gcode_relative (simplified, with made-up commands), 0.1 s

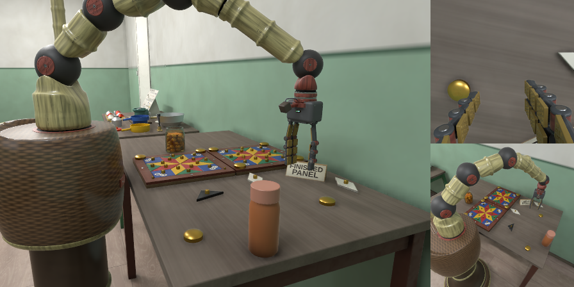R 766 -132 110, -1 0 -100, -53 85 1, 61. Base. Camera 456 -997 371, 6 97 -23, 100 -6 0

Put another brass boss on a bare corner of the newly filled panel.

G91 G1 X13.7 Y-14.7 Z-9.6 A-0.1 B0.3 C-0.8 S61.3
